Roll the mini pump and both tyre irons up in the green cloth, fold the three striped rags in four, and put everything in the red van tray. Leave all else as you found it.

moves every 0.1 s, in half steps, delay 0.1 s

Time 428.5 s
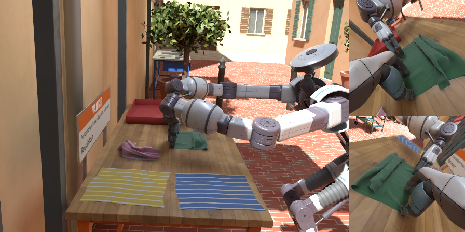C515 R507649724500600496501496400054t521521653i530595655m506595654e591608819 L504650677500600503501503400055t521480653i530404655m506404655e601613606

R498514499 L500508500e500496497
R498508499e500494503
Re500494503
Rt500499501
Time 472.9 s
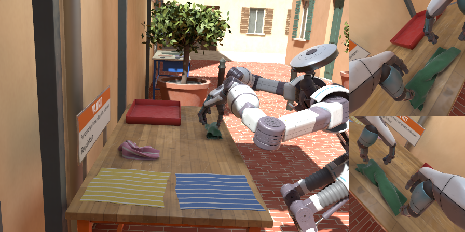C515 R567632770497600498403497477059t521518653i530598655m506598655e643602879 L557636722500600500589500454060t522482653i530402655m505402655e604612600

R502514471504528495500 L500514503
R503516474502520497500 L500514503500500500500e501500498
R503520477501514498500 L502512501
R502526481500510500500 L502512501
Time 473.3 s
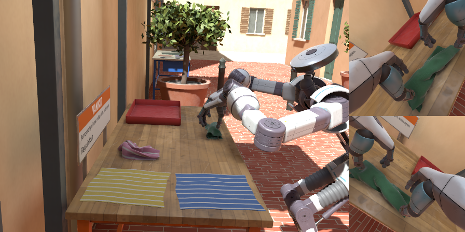C515 R567635764500600500400500493059t521518653i530598655m506598655e633603873 L557639722500600500588500453060t522482653i530402655m505402655e605612600

R502530484500510500500 L500512500
R501526488 L499510502
R501518493502504501500 L500506500
hold
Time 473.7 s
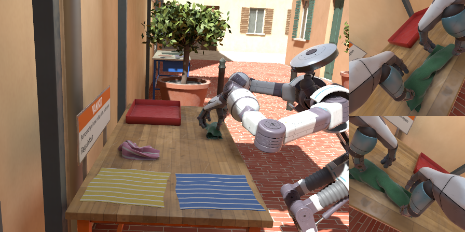C515 R568641762500600500400500499059t521518653i530598655m506598655e630606871 L557641722500600500588500453060t522482653i530402655m505402655e605614600

L500500500
hold
hold
R500506500 L500504500
R500512500e500498497 L499510502
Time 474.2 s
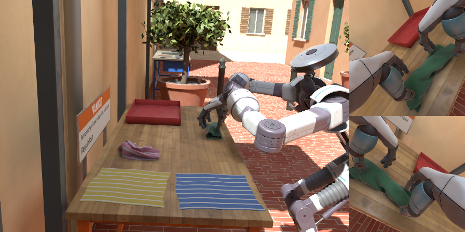C515 R568641762499600500400499499059t521518653i530598655m506598655e630606871 L557641722500600500588500453060t522482653i530402655m505402655e605614600

R501518498 L499516504
R500522497 L499518504
R498524499 L499520504
R498524499 L499520504
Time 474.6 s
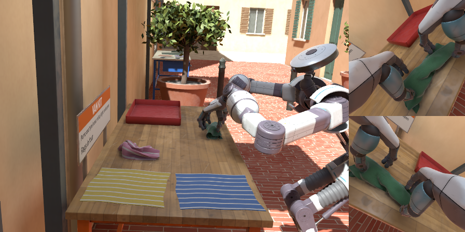C515 R568645761499600500400499499059t521518653i530598655m506598655e630608871 L557645723500600500588500453060t522482653i530402655m505402655e605616600

R498520499 L499516504
R498514499 L499512502
hold
R501502498 L500502500
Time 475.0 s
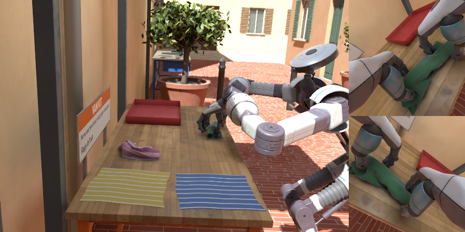C515 R567649761499600500400499499059t521518653i530598655m506598655e630609870 L557648724500600500588500453060t522482653i530402655m505402655e605618601

hold
hold
hold
Rt501503500i500498500m500498500 Lt500497500i500502500m500502500
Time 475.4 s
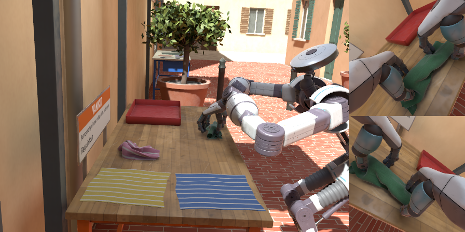C515 R567649761499600500400499499059t521518653i530598655m506598655e630609870 L557648724500600500588500453060t522482653i530402655m505402655e605618601

Rt501507500i500495500m500495500 Lt500494500i500505500m500505500
Ri500495500m500495500 Li500505500m500505500
Ri500495500m500495500 Lt500495500i500506500m500505500
Rt500504500i500495500m500495500 Lt500496500i500506500m500505500
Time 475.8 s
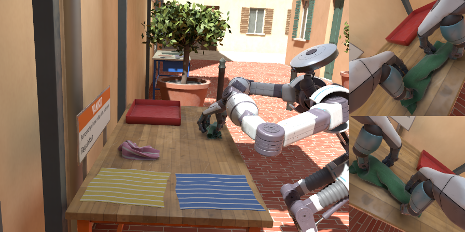C515 R567649761499600500400499499049t522524653i530594655m506593655e630609870 L557648724500600500588500453051t522477653i530406655m505406655e605618601

Ri500495500m500495500 Lt500496500i500506500m500505500
Rt500504500i500495500m500495500 Lt500496500i500506500m500505500
Rt500504500i500495500m500495500 Lt500496500i500506500m500505500
Rt499504500i500495500m500495500 Lt500496500i500506500m500505500
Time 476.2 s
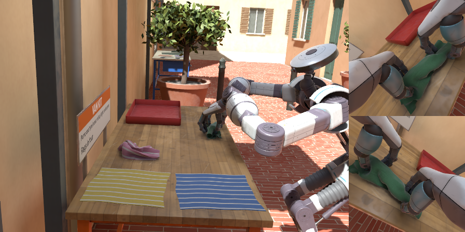C515 R567649761499600500400499499039t522528653i530587655m506587655e630609870 L557648724500600500588500453039t522473653i530414655m505413655e605618601

Rt499504500i500495500m500494500 Lt500495500i500506500m500505500
Rt500505500i500495500m500494500 Lt500495500i500506500m500505500
Rt500505500i500494500m500494500 Lt500495500i500506500m500505500
Rt500506500i500493500m500494500 Lt500494500i500507500m500505500
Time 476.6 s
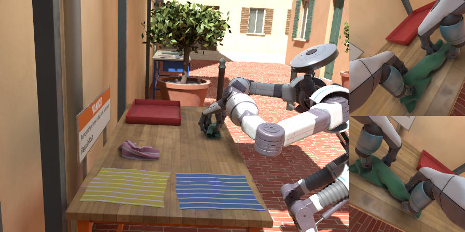C515 R567649761499600500400499499029t521531654i530583655m506580655e630609870 L557648724500600500588500453028t521469654i530421655m506419655e605618601

Rt500502499i500497499m500494499 Lt500493500i500508500m500506500
Rt500502499m500494500 Lt500497499i500504499m500506500
Rm500494500 Lm500506500
Rm500494499 Lm500506499
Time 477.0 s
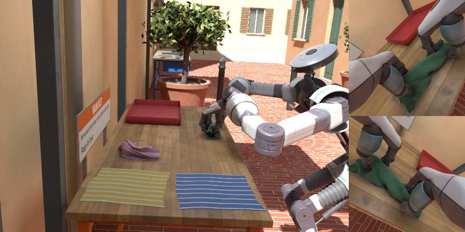C515 R567649761499600500400499499028t521530654i530581655m506575655e630609870 L557648724500600500589500453021t521467654i530425656m506427655e605618601

Rm500497499 Lm500506500
Rt500511498i500495499m500496498 Lm500505500
Rt501518496i500491498m501494497 Lm500505500
Rt501522495i500489497m501492496 Lm500506500
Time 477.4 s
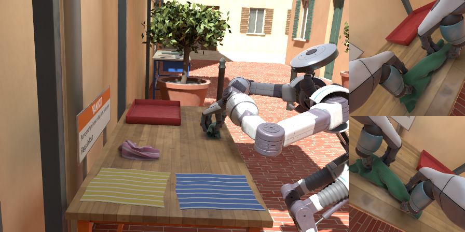C515 R567649761499600501400499499027t521529654i530580655m505574656e630609870 L557648724500600500588500453017t521467653i530425655m505434655e605618601

Lt500498500i500502499m500503500
Rt501521495 Lt501491499i500507498m500501499
Lt502484497i500511497m501502498
Rt499506499i500499500m500498499
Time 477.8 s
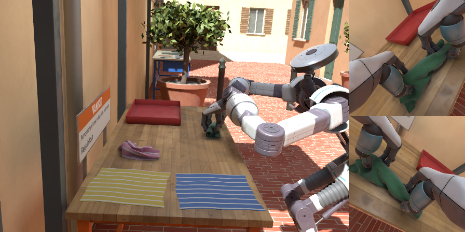C515 R567649761499600501400499499026t522530654i530580655m506574655e630609870 L557648724500600500589500453014t520466653i530426655m506438654e605618601

Rt500512498i500495499m500496498 Lt502488497i499509497
Rt500518496i500491498m500494498 Lt502488497i499509497m500502499
Rt501521495i500489497m501492497 Lt502487497i499509497m500502499
Lt503486496i500510497m500502499
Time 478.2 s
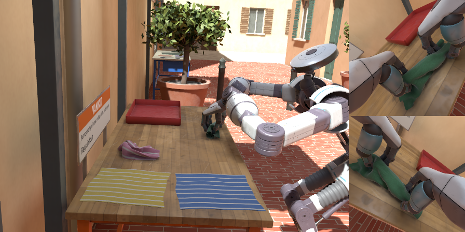C515 R567649761499600501400499499026t522530654i530580655m505574655e630609870 L557648724500600500588500453006t520461652i530429654m506440653e605618601

Lt503485496i500510497m500503499
Lt503486496
Li500509497
Lt503486496m500503499
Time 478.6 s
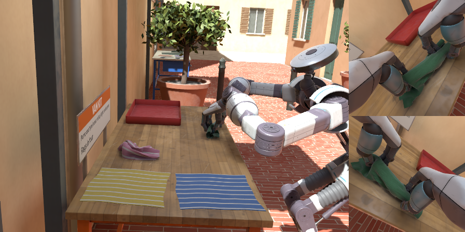C515 R567649761499600501400499499025t523531654i530579654m506574655e630609870 L557648724500600500589500453002t520458652i530432654m506441653e605618600

Li499509497
hold
Li499510497m500503499
Rm500492497
